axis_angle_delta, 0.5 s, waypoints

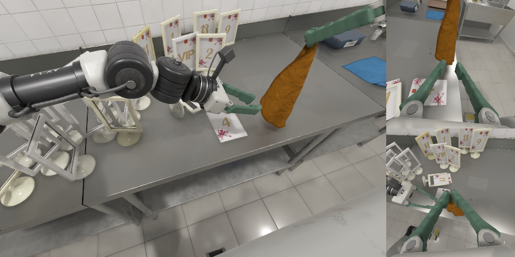R 483 -395 335, 66 24 -71, 34 -94 0, 3. L 469 -283 172, -9 -88 -47, -99 10 0, 26. Camera 205 -23 514, 56 -18 -81, -31 -95 0

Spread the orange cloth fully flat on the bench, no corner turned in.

right position: 1.0 0.0 0.0; rotation: -0.48 -0.26 0.84 35.5; gripper: 0.5
left position: 0.0 0.0 0.0
